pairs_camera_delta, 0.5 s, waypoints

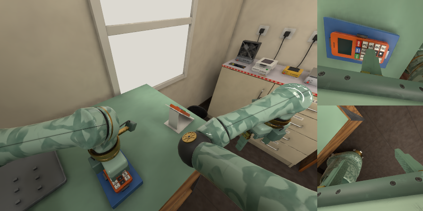R 354 143 480, 0 77 63, 97 -15 18, 110. L -126 202 391, 0 77 64, 66 48 -58, 0. Base. Camera 462, 0 -77 -63

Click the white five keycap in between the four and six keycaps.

R: position x=+0 y=+0 z=+0 | L: position x=-1 y=+9 z=+6 rotation rx=-0.1 ry=+0.0 rz=+0.0 grip=+1 | base forward=+0 left=+0 turn_left=+0.0
